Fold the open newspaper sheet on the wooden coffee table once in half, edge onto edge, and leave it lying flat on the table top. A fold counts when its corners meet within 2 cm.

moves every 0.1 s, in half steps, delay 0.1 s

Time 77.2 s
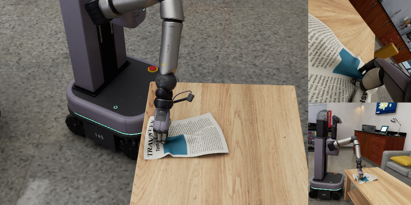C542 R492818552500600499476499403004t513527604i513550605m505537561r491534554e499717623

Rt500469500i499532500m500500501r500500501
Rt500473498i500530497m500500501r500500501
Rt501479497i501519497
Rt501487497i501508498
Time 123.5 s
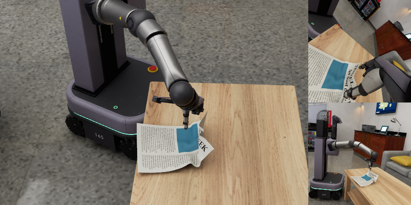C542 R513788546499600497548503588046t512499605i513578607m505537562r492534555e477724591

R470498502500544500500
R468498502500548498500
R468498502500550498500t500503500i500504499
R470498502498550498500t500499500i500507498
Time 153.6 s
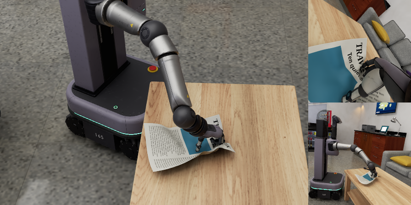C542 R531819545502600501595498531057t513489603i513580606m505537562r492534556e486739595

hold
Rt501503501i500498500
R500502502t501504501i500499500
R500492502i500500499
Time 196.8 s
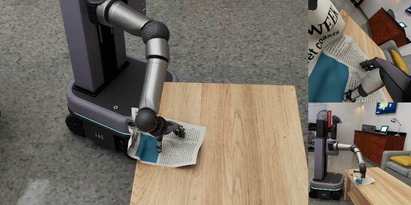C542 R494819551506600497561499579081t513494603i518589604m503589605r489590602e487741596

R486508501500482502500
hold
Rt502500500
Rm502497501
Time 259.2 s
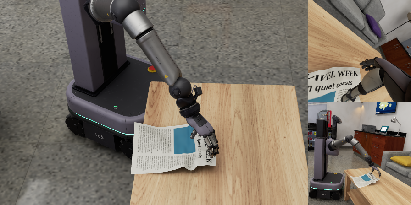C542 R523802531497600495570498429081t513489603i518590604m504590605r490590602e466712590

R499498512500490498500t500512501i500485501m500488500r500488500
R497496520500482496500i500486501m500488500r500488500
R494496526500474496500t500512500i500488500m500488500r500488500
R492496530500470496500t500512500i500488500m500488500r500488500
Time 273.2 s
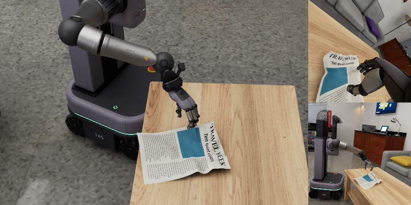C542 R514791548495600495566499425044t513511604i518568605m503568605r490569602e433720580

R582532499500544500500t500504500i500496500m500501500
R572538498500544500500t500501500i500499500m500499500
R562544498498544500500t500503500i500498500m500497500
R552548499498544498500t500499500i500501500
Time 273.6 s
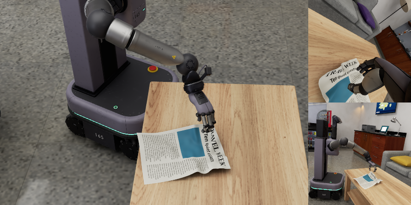C542 R527796547494600497546500411040t513514605i518565605m503568605r490567602e454719582

R540554500498544498500i500501500
R528558500500542498500
R518554501500536500500
R510544501500530500500
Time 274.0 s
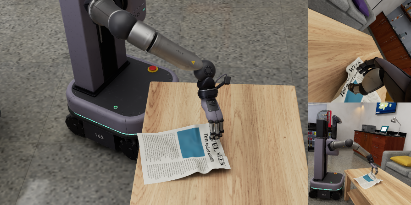C542 R534806547494600498523499403040t513513605i518566605m503566605r490567602e467725585

R504526502i500499500
R500512502
hold
hold
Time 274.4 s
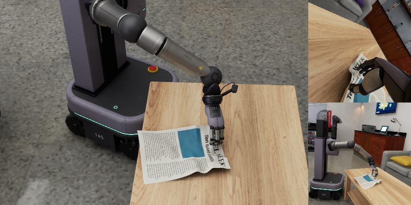C542 R535810547494600499513499401040t513513604i518565605m503566605r490567602e471727586

hold
hold
R500500500t500499500i500501500m500501500
R500508500498500500500t500491500i500509500m500509500r500509500
R500520500t500483500i500518500m500517500r500517500
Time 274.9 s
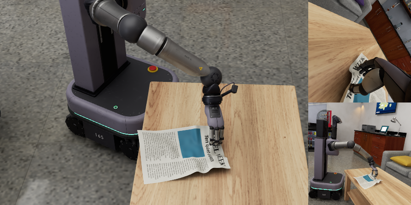C542 R534811547494600498513499401044t513511605i518568606m503568605r490568602e471727586

R500528502498502498500t500478499i500519500m500522500r500519500
R500532502
R500534502i500507498r500508500
R500532500
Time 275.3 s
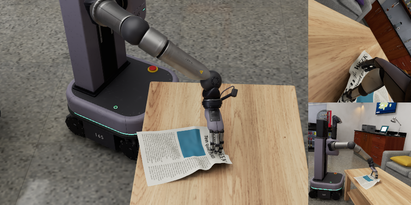C542 R535816547494600498512498401081t512490603i518587605m503589605r490588602e473730586

R500524500
hold
hold
hold
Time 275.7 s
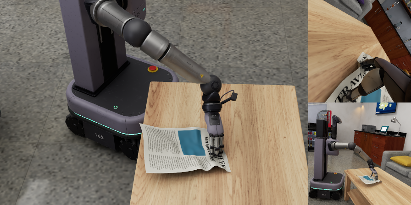C542 R535819547495600498512498401081t512489603i518589604m503590605r490590602e474732587

hold
hold
Rt501501500
hold
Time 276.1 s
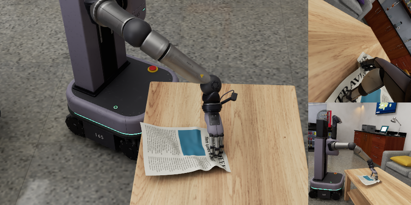C542 R535819547495600498512498401081t512489603i518589604m503590605r490590602e474732587

Rm501499500
hold
hold
hold
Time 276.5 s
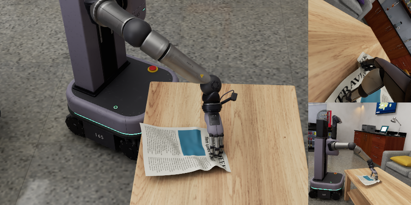C542 R535819547495600498512498401081t512489603i518589604m503590605r490590602e474732587

hold
Rt501502500
hold
Rt502503500
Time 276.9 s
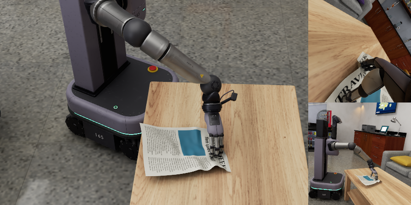C542 R535819547495600498512498401081t513490603i518589604m503590605r490590602e474732587

Rm500499501
Rt501503501
R500494502t501504501
R500484502e490492497
R500464502e484484495
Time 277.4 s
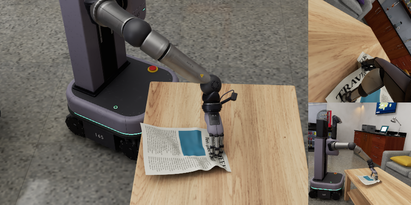C542 R535818547494600498512498401081t514493603i518589604m503590606r490590602e473731587

R500442502t499499500
R500424502t499496500
R500416502t499495500m500500499
R500418502t499497500
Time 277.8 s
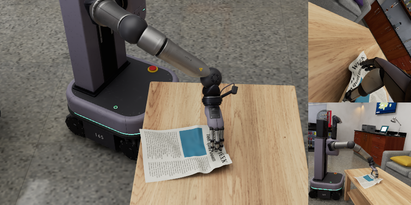C542 R535808547495600498512498401081t513490603i518589604m503589606r490590602e470726586

R500430502
R500452502m500501500
hold
hold
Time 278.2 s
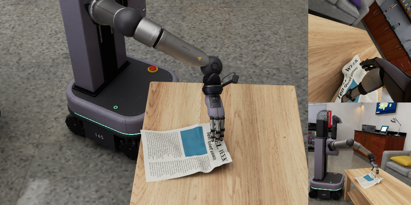C542 R535799547494600498512498401081t513489603i518589604m503590605r490590602e468721587

hold
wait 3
R494498504t500504501i500493501m500495500r500496500
R488498505t500512501i500483501m500488500r500488500
R479500509t500512501i500484501m500488500e481498491
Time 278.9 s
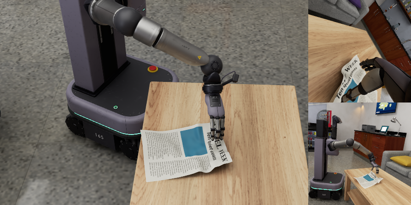C542 R534799547494600498512498401081t513492604i518585605m503587605r490587603e467721586

R475502511500498500500t500513500i500487500m500488500r500490499
R471508512t500511500i500494500m500488500r500489500
R471510512t500511500i500495500m500489500r500489500
R471514510t500504500i500497500m500499500r500492500
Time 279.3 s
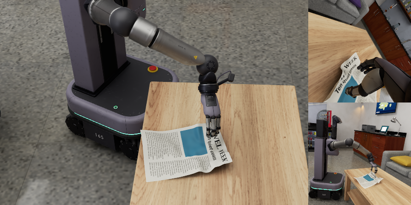C542 R530800549495600498513498401047t513509605i518568605m503569605r490570602e463720585

R473520510t500504500i500495500m500501500
R477524509t500499500i499500500m500499500
R481528509t500503500i500499500
R486530505500500502500t500501500i500501500m500497500
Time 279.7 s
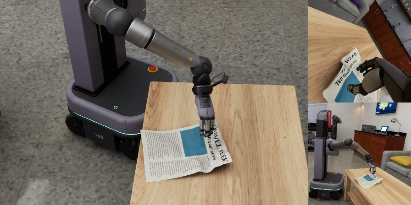C542 R526803550494600498513498401044t513511605i517566605m503569605r490567602e461720584

R488532505t500503500i500498500m500499500
R492532504t500504500i500497500
R494530504500498500500t499500500i500500501m500498500
R498526502t500499500i500501500
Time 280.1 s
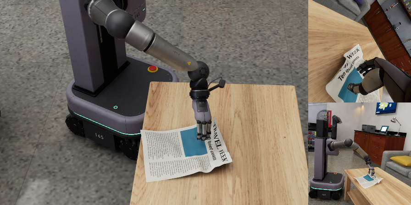C542 R524809551494600498513499401038t513515605i518564605m503567605r490567602e462722584

R498522502m500499500
Rt500499500
hold
R500500502
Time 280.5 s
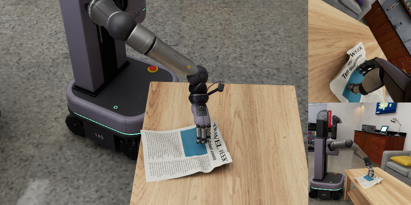C542 R524812551494600498514499401040t513513605i518565605m504566605r490567602e463723584

hold
hold
R500508502t500492500i500509500m500508500r500508500
R502518502500502500500t500483500i500517500m500517500r500516500
R502524502t500478498i500521499m500522500r500522500
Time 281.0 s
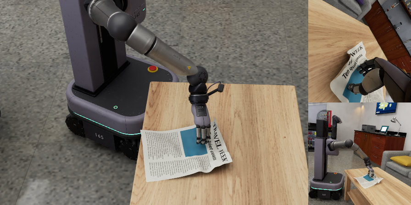C542 R524813551494600498514499401048t513509605i518570605m503570605r490571602e463724584

R502526502e504520496
R500524502i500508499e504520496
R498524500
R500516500
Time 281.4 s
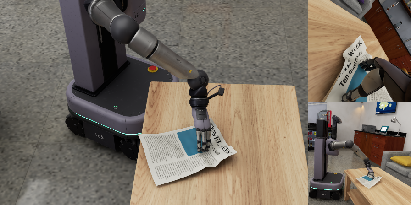C542 R524817551494600498513499401081t513490603i518589604m503589605r490590602e465727583

Rt500499500
R500504502
hold
Rm500501500
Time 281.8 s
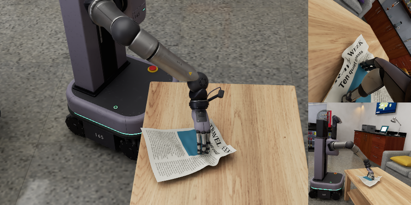C542 R524819551494600498513498401081t512490603i518589604m503589605r490590602e465728583

hold
hold
Rt501499500m501501500
hold
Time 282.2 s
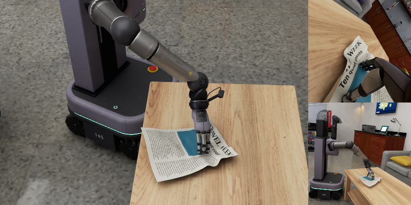C542 R524819551494600498513498401081t512490603i518589604m503589605r490590602e465728583

hold
Rt501499499
hold
Rt501500499
hold
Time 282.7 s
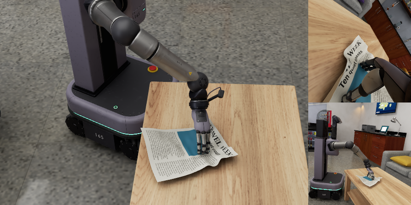C542 R524819551494600498513498401081t512490603i518589604m503589605r490590602e465728583

Rt502501501m501501501
Rt501503501
Rt501504501
R500502502t501504501
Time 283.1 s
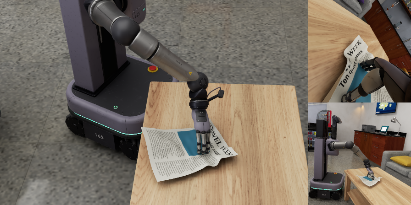C542 R524819551494600497513498401081t513491603i518589604m504590606r490590602e465728583

R500496502t501504501
R500484502t501505501
R500464500t501503501
R500444500t500499500m499499499
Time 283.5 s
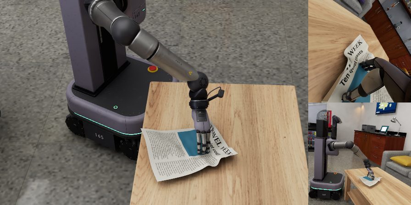C542 R524818551494600498513499401081t514495604i518589604m504591606r490590602e464726583

R500426502t499495499
R498418502
R500428502
R498448502t499498500
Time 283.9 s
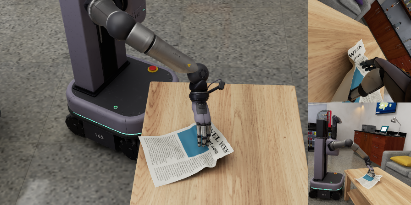C542 R524806551494600498513499401081t513491603i518589604m503590605r490590602e460720584

R500470502
hold
hold
hold
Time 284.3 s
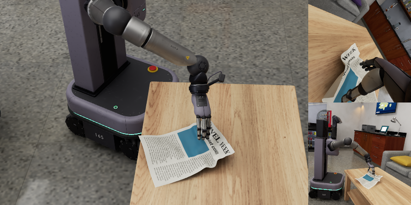C542 R524802551494600498513499401081t513489603i518589604m503590605r490590602e459718584

hold
hold
hold
hold
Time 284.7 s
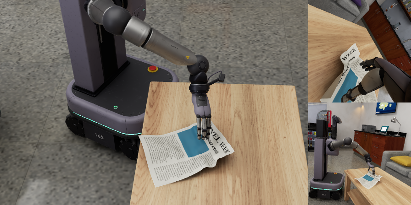C542 R524801551494600498513499401081t513489603i518589604m503590605r490590602e459718584

hold
R494498500t500505501i500494501m500493500r500494500
R486498499500498500500t500512501i500488501m500487500r500488500
R478498497500496500500t500512501i500486501m500487501r500489500e471502490
R470500494500494500500t500512500i500488500m500487500r500489500
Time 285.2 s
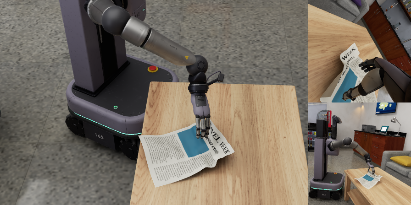C542 R523801551494600498514499401066t513500605i518578605m503578605r490580602e457718584

R466504494500494500500t500512500i500489500m500488500r500489500
R464504494498492500500t500501500i500501500m500499500r500493500
R464508496498492500500t500505500i500498500m500499500r500493500
R466510496500490500500t500503500i500497500m500496500r500497500
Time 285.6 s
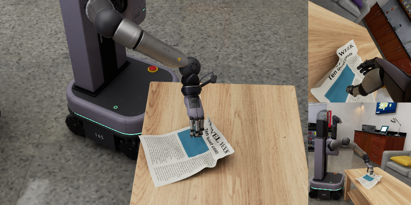C542 R517802550494600497518498402052t513507605i518572606m503571605r490569602e451718582

R468514496500490498500i500496500m500495500r500497500
R470518496500490500500t500500499i500499500m500499500
R472524496500490500500t500505500i500498500m500499500
R476528497500490500500t500503500m500499500
